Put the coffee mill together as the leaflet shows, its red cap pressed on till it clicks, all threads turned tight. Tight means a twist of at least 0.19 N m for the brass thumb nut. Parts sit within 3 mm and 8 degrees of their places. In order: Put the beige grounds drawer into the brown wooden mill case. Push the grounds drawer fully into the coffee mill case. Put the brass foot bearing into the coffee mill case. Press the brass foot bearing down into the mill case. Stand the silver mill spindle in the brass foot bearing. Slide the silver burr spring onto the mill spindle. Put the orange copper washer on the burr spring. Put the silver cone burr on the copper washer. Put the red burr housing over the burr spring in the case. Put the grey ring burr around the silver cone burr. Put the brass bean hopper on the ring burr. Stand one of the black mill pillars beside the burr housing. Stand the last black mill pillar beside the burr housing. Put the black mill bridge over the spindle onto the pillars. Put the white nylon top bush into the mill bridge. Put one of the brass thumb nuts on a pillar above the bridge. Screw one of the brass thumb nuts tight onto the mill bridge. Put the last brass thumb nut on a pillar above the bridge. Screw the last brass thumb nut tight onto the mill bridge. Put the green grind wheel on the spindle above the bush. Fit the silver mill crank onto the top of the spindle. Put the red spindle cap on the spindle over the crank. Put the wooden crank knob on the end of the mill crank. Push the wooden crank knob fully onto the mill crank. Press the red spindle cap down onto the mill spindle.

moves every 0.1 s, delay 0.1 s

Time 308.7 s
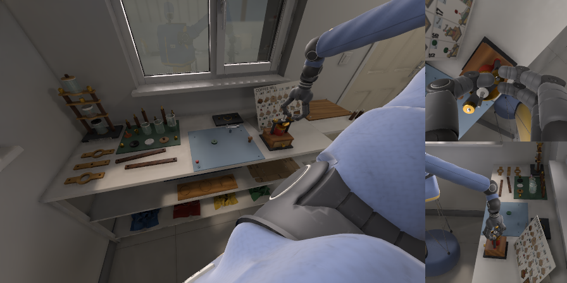C542 R622612431499600501557501418005t500486658i515513659m485513659e645479332

R499504499499551500500i500501501
R498504499500550500500
R498504499500551500500t500499502
R498504499499550500500i500501502m500499502
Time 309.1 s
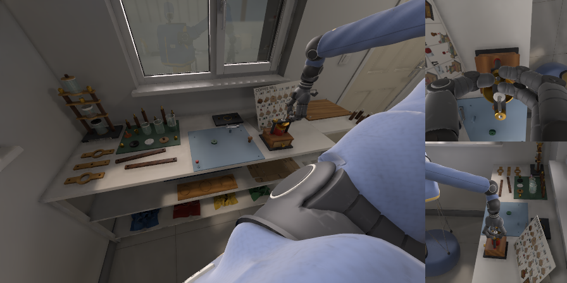C542 R622612431499600501495501400004t500486658i515513659m485513659e650485331

R498501499499526500500t500498502
R498497499500485499500
R497494499500459499500t500498502
R498495499500451500500m500501501
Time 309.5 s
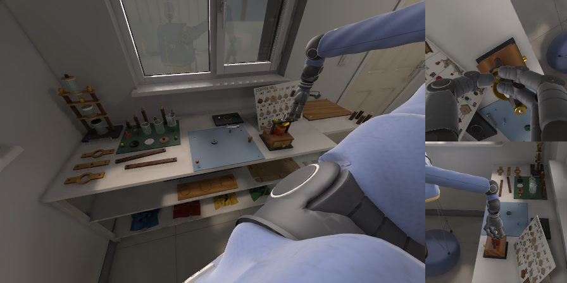C542 R621611431500600500475500403005t500485659i515513661m485512661e650485331

R499498499500451500500t500500499m500501500
R499499498501451500500t500501499i500500499m500500499
R499498498501451501500m500500499
R500498498500450501500e488488505
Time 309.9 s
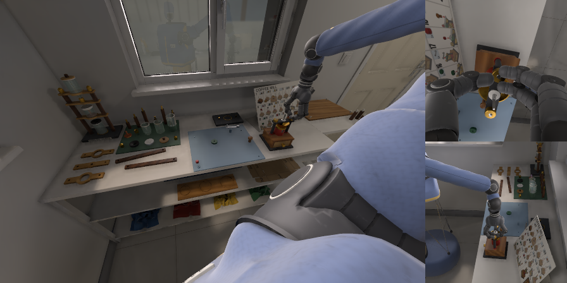C542 R621611431500600500546500411005t500485659i515513661m485513661e644477332

R500498498501449500500
R499500498501453500500
R500503498500471500500
R500506499500496500500
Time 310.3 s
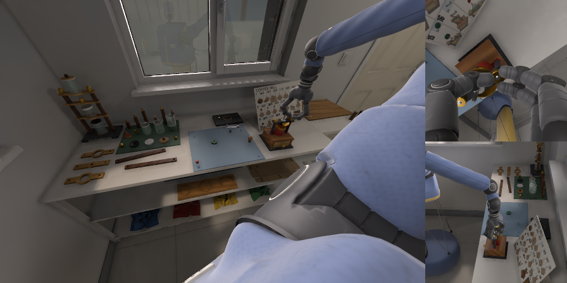C542 R621611431500600500593500462005t500486659i515513660m485513660e638471333

R500505499500523501500
R501504499500543501500
R501504499500551500500
R500504499500551499500t500499502
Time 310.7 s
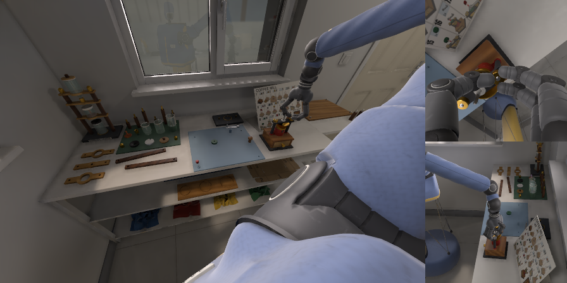C542 R621612431499600500571501430004t500486657i515513660m485513659e644477332

R499503499500551500500t500498502m500500502
R498503499500551500500i500501501
R498503498500551500500
R498504498499552500500t500498503i500502502m500500503
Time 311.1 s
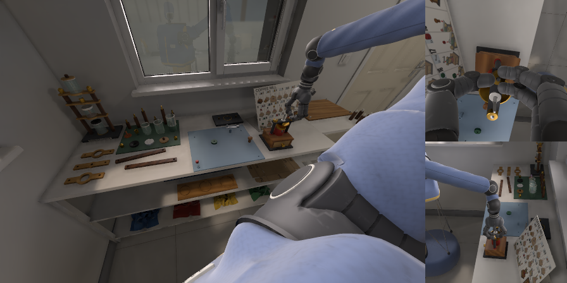C542 R622612431499600501505501400003t500486658i515511659m485513659e650485331

R499504498499551500500t500498503i500503502
R499501499499525499500
R499497499500485499500t500498503i500503502
R498495499500459500500
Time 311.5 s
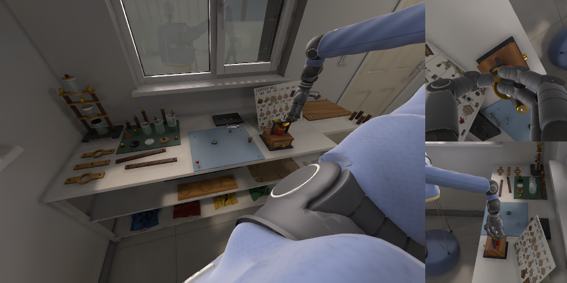C542 R622611431500600500459500409004t500486659i515513660m485512660e651488331

R498496498500451500500
R499497498501450500500t500500499i500499499m500501500
R499499498501451500500t500501498m500500499e489489504
R500499498500450500500m500500498
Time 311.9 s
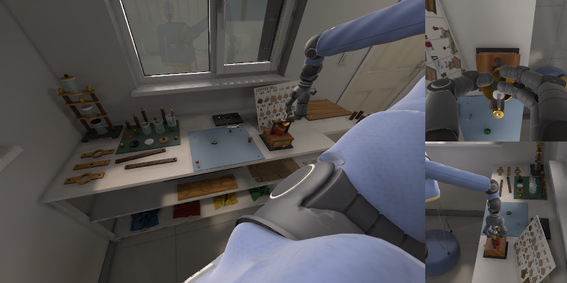C542 R621611431500600500530500404007t500485660i515514661m485513662e646480331

R500499498500450500500
R500498498501450501500
R499498498501454501500
R500502498501471500500
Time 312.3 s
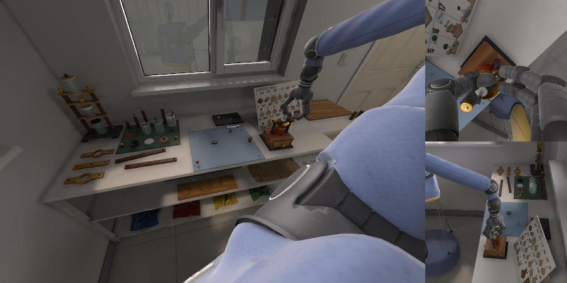C542 R621611431500600500586500450006t500485659i515513660m485513660e639472332

R500506499500495500500
R500505499500523500500
R500505499500543500500m500500501
R500504499500551500500
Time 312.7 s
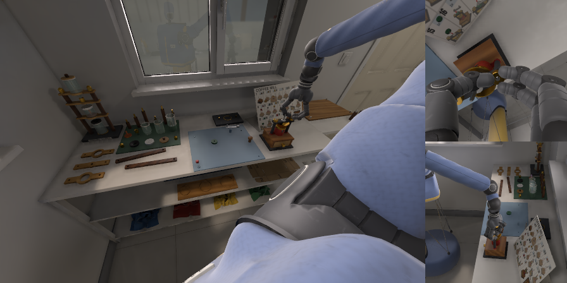C542 R621612431500600500583500445004t500486657i515512659m485513659e642475333

R500504499500552500500
R499504499500552500500t500499502i500501501m500500502
R498504499500551500500
R498504499500551500500t500498503i500503502m500499503
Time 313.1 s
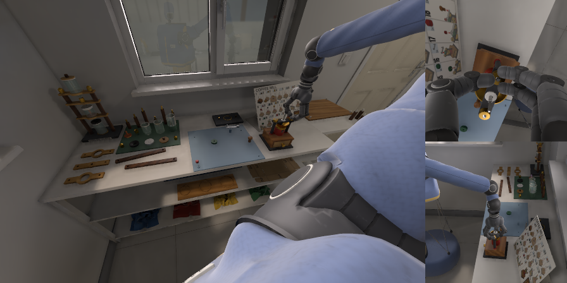C542 R622612431500600501523501403003t500487657i515511659m485514659e648483332

R498504499499552500500
R499504499499551500500t500497503i500504503
R499504499500538500500
R499504498500518500500t500497503
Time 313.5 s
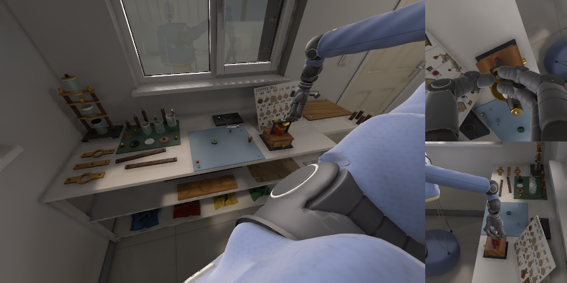C542 R622611431499600501453500412003t500486658i515512659m485512660e653490331

Ri500504503m500501503
R499505499t500497503
Ri500505502m500502502
R499502498t500487503i500515502m500512502
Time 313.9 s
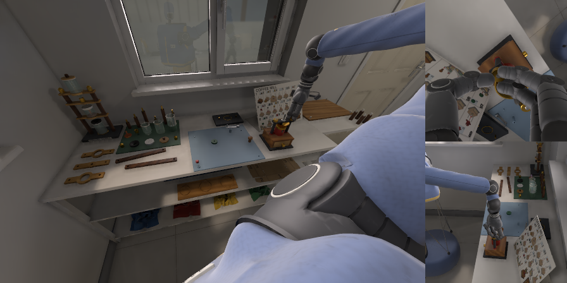C542 R622611431499600501446500416004t500486658i515512660m485512660e653490331

R499496498t500483503i500519502m500516502
R499495498500488500500t500483502i500517501m500517501
R499495498500468500500t500497499i500509501m500506500e494493503
R499496497500455500500t500504498i500498499m500498499e491489504
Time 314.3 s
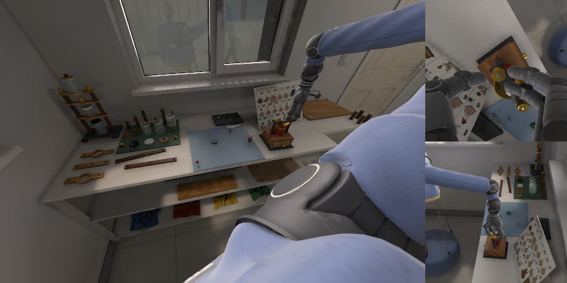C542 R621610431499600500466500406037t500470660i515530661m485528661e651487330

R499497498501451500500i500494499m500496499
R500498498501451500500i500494499
R500499498500451500500
R500498499501451500500
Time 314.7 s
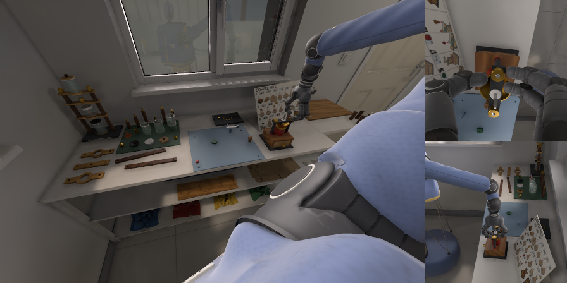C542 R621610430500600500529500404028t500475659i515525660m485524661e648482331

R500498499501450500500
R500498498501449500500i500499500
R500499498500454500500
R500502499500472500500
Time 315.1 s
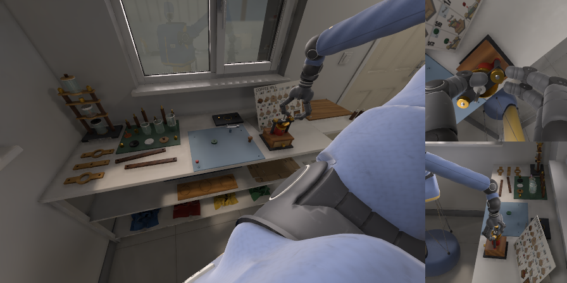C542 R621610430500600500590500457027t500475659i515524660m485524661e639471332

R500505499
R500507498501499501500
R500505498
hold
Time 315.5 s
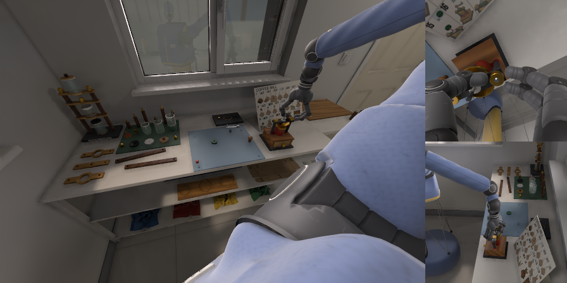C542 R621613430500600500594501465027t500475659i515523660m485524661e639472333

R499499499
hold
hold
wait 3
R500498498
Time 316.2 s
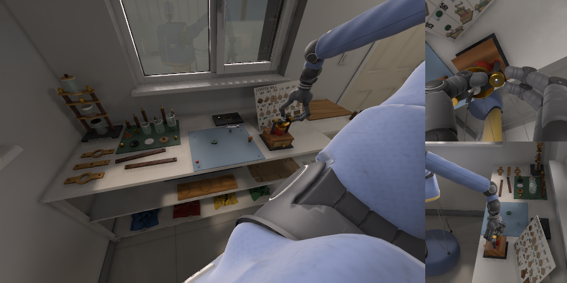C542 R621613430500600501594501465027t500475659i515523660m485524661e639472333

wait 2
Ri500499500m500499500
R500498497499500500500t500505500i500495500m500494500
R501497496499501499500i500495500
R501497497500510499500i500495500m500494500
R500497497500519500500t500498500i500495500m500494500
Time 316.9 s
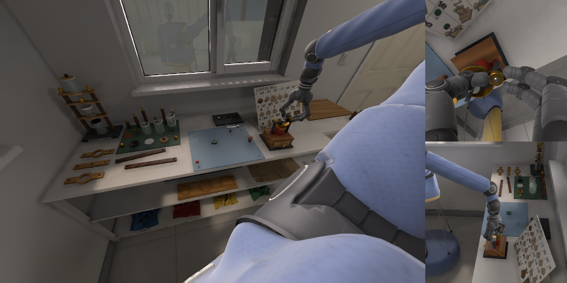C542 R622613430500600500593500463019t500478660i515519660m485519661e639472333

R500498498500523500500t500498499i500495500m500494500
R501498499500524500500i500495500m500494500
R500499499500524500500t500505498i500498499m500497498
R499499499500524500500t500513494i500493495m500491494
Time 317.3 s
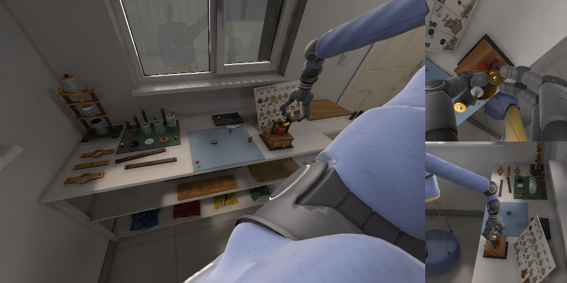C542 R622613430500600500574500433016t500476659i515514660m485515662e643476332

R499499499500524499500t500519489i500488492m500485490
R499498499500523499500t500518490i500487492m500484490
R499498498500523500500t500514493i500490494m500486492
R499498498500524500500t500515492i500488493m500484491e511516502
